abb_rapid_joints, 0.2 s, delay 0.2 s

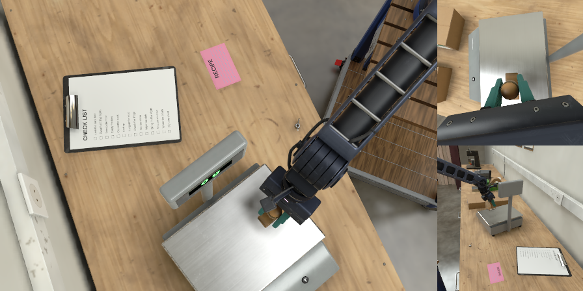R joints -68 29 2 89 -1 35 1, 442 732 1107, 15 42 -89, 94 -35 0, 30. Camera 510 882 2115, 9 -24 -97, -92 -38 1
MoveAbsJ [-68.4,29.3,1.6,88.6,-1.0,35.4,0.6], vmax, fine, tool0;
g_MoveTo 30.2;

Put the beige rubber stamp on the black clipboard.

MoveAbsJ [-67.3,25.6,1.6,94.4,-0.8,33.2,0.4], vmax, fine, tool0;
g_MoveTo 26.7;
